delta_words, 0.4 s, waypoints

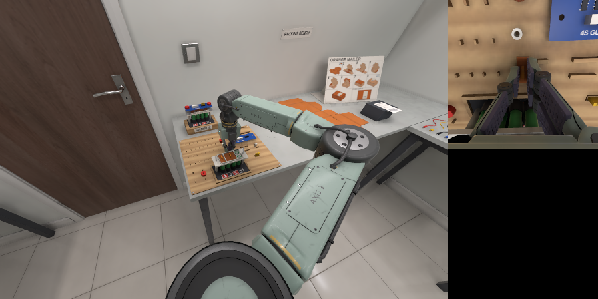R 20 496 504, 0 100 0, 95 0 31, 10. Base. Head 4 44. Camera 518, 0 70 72, 100 0 0

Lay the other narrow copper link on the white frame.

R right 0 close 10 B500500500 E499500
